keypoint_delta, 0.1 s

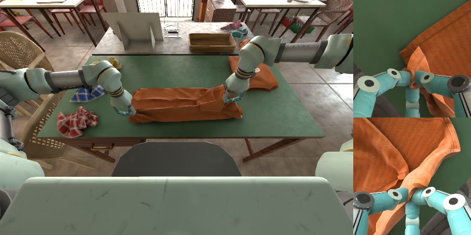R 259 456 387, 0 100 0, 4 0 -100, 0, tips 0 -12 144, 5 3 142, -5 3 142. L -247 512 346, 0 100 0, 0 0 100, 3, tips 0 10 144, 7 -5 143, -9 -5 143. Base. Head 0 58. Camera 1387, 0 85 53, 100 0 0

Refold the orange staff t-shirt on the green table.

R499518530499502516501499467t500524484i473484475m526484476 L500508520500503512499499466t500476483i471517474m530516474 B500500500 E499499
